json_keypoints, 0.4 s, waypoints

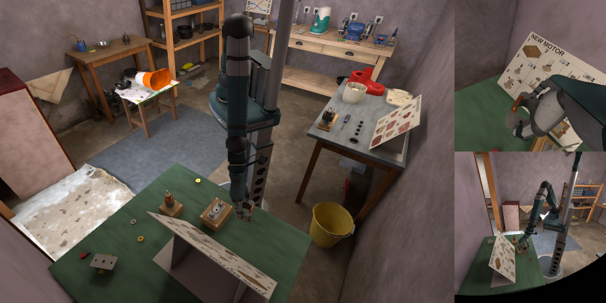R 230 498 174, -22 21 -95, 69 72 0, 47, tips 15 4 124, 15 87 121, 7 45 63. Base. Camera 508 912 883, -33 -67 -67, -91 42 2
{"arm": {"points": [256.3, 473.3, 287.9, 206.8, 474.2, 173.6, 253.2, 522.4, 173.5], "thumb": [15.1, 3.8, 124.2], "index": [15.4, 86.7, 121.1], "middle": [6.6, 44.7, 63.1]}, "base": [0.0, 0.0, 0.000]}

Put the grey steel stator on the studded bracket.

{"arm": {"points": [317.2, 363.8, 330.9, 274.3, 381.4, 217.2, 318.2, 409.4, 216.9], "thumb": [17.1, 26.4, 123.0], "index": [16.8, 68.0, 118.4], "middle": [6.6, 44.8, 63.1]}}
